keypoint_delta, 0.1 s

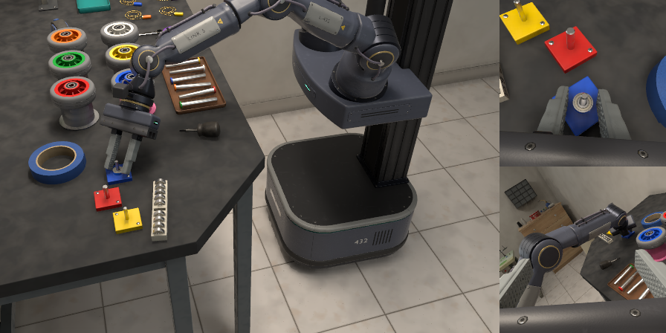R -54 471 1417, -16 7 -98, -89 42 17, 110. L -266 746 856, -26 70 -66, -93 0 36, 30. Camera 772, 1 66 75, 100 -1 0

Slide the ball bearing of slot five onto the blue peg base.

R500500500 L500498501494500502505500498
